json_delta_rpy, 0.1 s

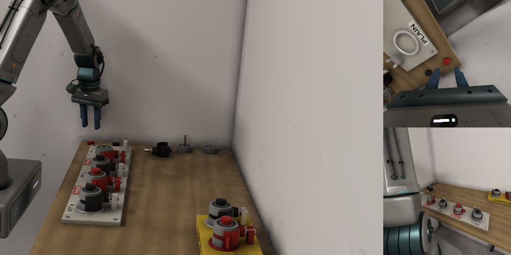R 277 420 69, 6 13 -99, -91 41 0, 36. Camera 534 -1403 543, 4 97 -24, 100 -2 8

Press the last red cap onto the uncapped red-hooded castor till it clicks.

{"arm": {"position": {"x": 0.4, "y": -0.2, "z": -13.4}}}
